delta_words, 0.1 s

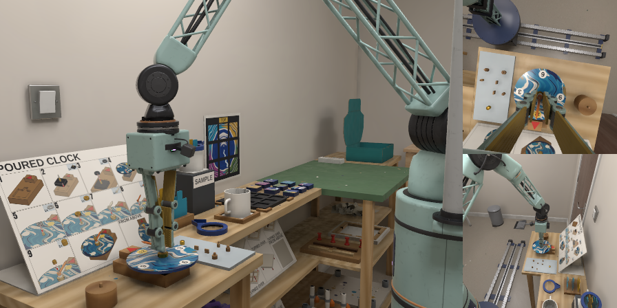R -157 321 933, 0 100 0, -53 0 -85, 17. Camera 1212, 0 14 99, 100 1 0

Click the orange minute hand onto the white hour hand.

R right 0 open 8
